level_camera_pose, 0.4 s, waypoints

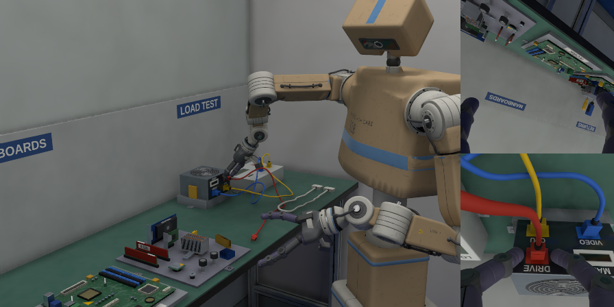R -15 580 1911, -48 82 32, -56 0 -83, 29, tips 0 -23 146, 0 23 147. L 73 501 1127, -90 35 26, -10 42 -90, 126, tips 0 75 146, 0 -74 147. Base. Camera 689, -1 25 97, 100 2 0
R496645728452582532444500417029t500500500i500500500 L518625532410535526490542410126t500500500i500500500 B500500500

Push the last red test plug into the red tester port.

R500637716452585521463502407029
